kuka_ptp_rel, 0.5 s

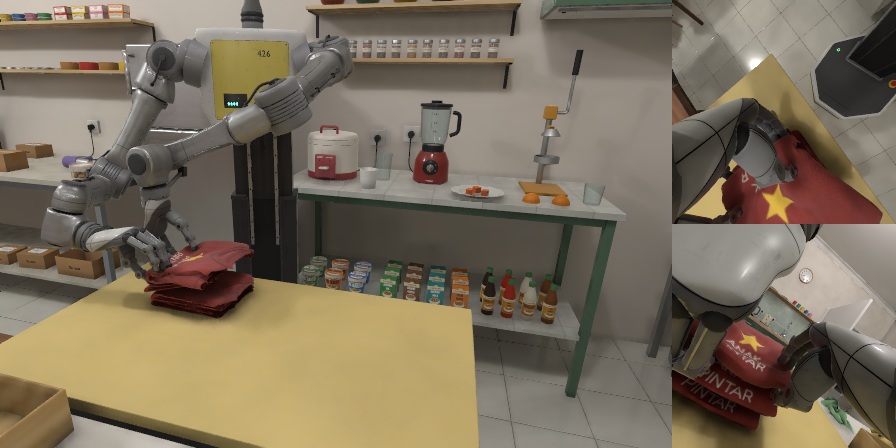R joints 6 30 -9 98 103 -61 -74, 536 -164 87, 20 63 -75, 23 71 67, 40, tips 14 22 134, 25 78 135, 6 78 135, -11 78 131. L joints 78 -1 -100 92 72 -76 5, 415 -134 82, 22 67 -71, 22 67 70, 39, tips 14 -22 134, 24 -78 133, 6 -78 133, -11 -79 131. Torso joints 850. Base. Camera 1389 186 472, -95 5 -31, 4 100 2

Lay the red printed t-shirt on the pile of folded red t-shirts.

R: PTP_REL {A1 -0.06, A2 0.21, A3 -0.01, A4 0.79, A5 -0.21, A6 0.20, A7 0.74}
R: GRIP(31.5)
R: SET_thumb({thumb_x -0.1, thumb_y 2.1, thumb_z 0.2})
R: SET_index({index_x 0.3, index_y 0.1, index_z 0.3})
R: SET_middle({middle_x 1.0, middle_y -0.4, middle_z -0.1})
R: SET_ring({ring_x 0.0, ring_y -0.6, ring_z 0.0})
L: PTP_REL {A1 0.33, A2 0.29, A3 0.36, A4 0.63, A5 0.17, A6 -0.31, A7 0.22}
L: GRIP(26.2)
L: SET_thumb({thumb_x 0.7, thumb_y 0.0, thumb_z -0.4})
L: SET_index({index_x 0.8, index_y 8.4, index_z 1.3})
L: SET_middle({middle_x 0.6, middle_y 9.1, middle_z -0.2})
L: SET_ring({ring_x 0.0, ring_y 1.0, ring_z 0.1})
